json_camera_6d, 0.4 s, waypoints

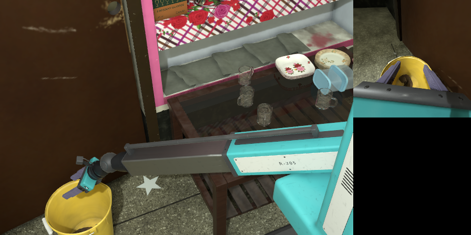R -424 277 1663, -69 43 59, 17 -69 70, 80. Camera 1707, -7 -72 -69
{"arm": {"position": [-0.424, 0.277, 1.663], "rotation": [-0.706, -0.583, -0.401, 0.173, -0.692, 0.701], "gripper": 0.080}}

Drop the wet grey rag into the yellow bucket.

{"arm": {"position": [-0.418, 0.262, 1.647], "rotation": [-0.714, -0.576, -0.399, 0.166, -0.692, 0.703], "gripper": 0.104}}
